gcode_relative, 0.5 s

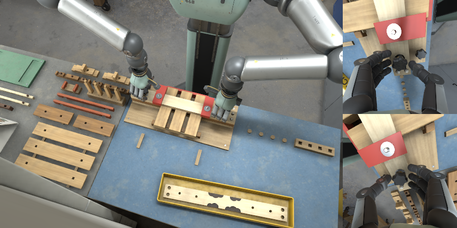R 369 -186 90, -1 0 -100, 95 -30 -1, 38, tips 0 -29 145, 23 26 146, 0 27 147, -23 27 147. L 372 163 90, 0 1 -100, -97 24 0, 39, tips 0 29 145, 23 -27 147, 0 -27 146, -23 -27 147. Base. Camera 898 125 1064, -42 -15 -90, -29 96 -3

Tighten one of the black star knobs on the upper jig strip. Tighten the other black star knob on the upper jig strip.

T1 G91 G1 X0.0 Y0.0 Z-0.1 A0.0 B0.1 C-3.6 S15.6
T1 M100 (thumb) 0.0 6.3 0.1
T1 M100 (index) 0.0 -4.9 0.8
T1 M100 (middle) 0.0 -6.9 0.0
T1 M100 (ring) 0.0 -4.7 0.2
T2 G91 G1 X-0.8 Y-0.6 Z-0.2 A0.0 B0.0 C-3.7 S28.4
T2 M100 (thumb) 0.0 -5.2 -0.5
T2 M100 (index) 0.0 5.1 0.1
T2 M100 (middle) 0.0 5.3 0.1
T2 M100 (ring) 0.0 4.4 0.1
